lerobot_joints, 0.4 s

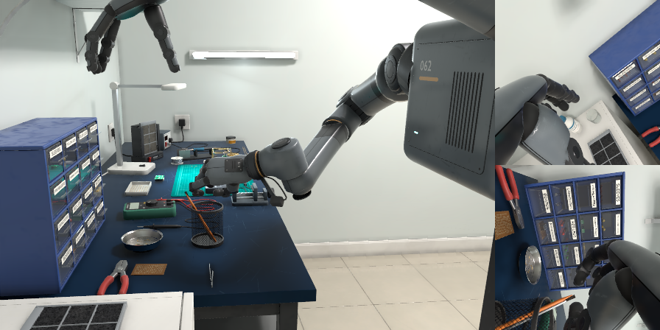R joints -3 73 -42 128 -29 -71 58, 489 -350 149, 37 -67 -65, 93 22 30, 11, tips 17 27 107, 26 66 109, 6 44 75, -13 40 67. L joints 109 31 -70 67 -104 86 -121, 598 -101 446, 0 0 -100, -100 0 0, 96, tips 17 13 122, 29 -106 123, 6 -107 125, -18 -107 121. Torso joints 657. Camera 491 606 454, -10 -97 -24, -100 10 1
{"right_j1.pos": -2.7, "right_j2.pos": 73.1, "right_j3.pos": -41.7, "right_j4.pos": 128.1, "right_j5.pos": -28.6, "right_j6.pos": -71.3, "right_j7.pos": 57.8, "right_grip.pos": 11, "right_thumb_x.pos": 17.4, "right_thumb_y.pos": 27.3, "right_thumb_z.pos": 107.3, "right_index_x.pos": 25.6, "right_index_y.pos": 65.5, "right_index_z.pos": 109.3, "right_middle_x.pos": 5.6, "right_middle_y.pos": 44.0, "right_middle_z.pos": 74.6, "right_ring_x.pos": -13.1, "right_ring_y.pos": 40.0, "right_ring_z.pos": 66.7, "left_j1.pos": 109.3, "left_j2.pos": 30.9, "left_j3.pos": -70.0, "left_j4.pos": 66.6, "left_j5.pos": -104.1, "left_j6.pos": 85.8, "left_j7.pos": -120.8, "left_grip.pos": 100, "left_thumb_x.pos": 16.8, "left_thumb_y.pos": 12.6, "left_thumb_z.pos": 122.0, "left_index_x.pos": 29.1, "left_index_y.pos": -106.0, "left_index_z.pos": 123.5, "left_middle_x.pos": 5.6, "left_middle_y.pos": -106.9, "left_middle_z.pos": 124.6, "left_ring_x.pos": -18.0, "left_ring_y.pos": -107.0, "left_ring_z.pos": 121.0, "t1.pos": 657.2}

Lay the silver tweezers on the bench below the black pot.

{"right_j1.pos": 0.4, "right_j2.pos": 63.2, "right_j3.pos": -40.5, "right_j4.pos": 128.5, "right_j5.pos": -17.1, "right_j6.pos": -77.1, "right_j7.pos": 58.6, "right_grip.pos": 12, "right_thumb_x.pos": 17.3, "right_thumb_y.pos": 27.1, "right_thumb_z.pos": 107.3, "right_index_x.pos": 26.4, "right_index_y.pos": 65.6, "right_index_z.pos": 109.4, "right_middle_x.pos": 5.6, "right_middle_y.pos": 44.0, "right_middle_z.pos": 74.7, "right_ring_x.pos": -13.4, "right_ring_y.pos": 39.7, "right_ring_z.pos": 66.6, "left_j1.pos": 109.3, "left_j2.pos": 30.8, "left_j3.pos": -70.0, "left_j4.pos": 66.6, "left_j5.pos": -104.0, "left_j6.pos": 85.8, "left_j7.pos": -120.8, "left_grip.pos": 100, "left_thumb_x.pos": 16.8, "left_thumb_y.pos": 12.6, "left_thumb_z.pos": 122.0, "left_index_x.pos": 29.1, "left_index_y.pos": -106.0, "left_index_z.pos": 123.5, "left_middle_x.pos": 5.6, "left_middle_y.pos": -106.9, "left_middle_z.pos": 124.6, "left_ring_x.pos": -18.0, "left_ring_y.pos": -107.0, "left_ring_z.pos": 121.0, "t1.pos": 657.2}
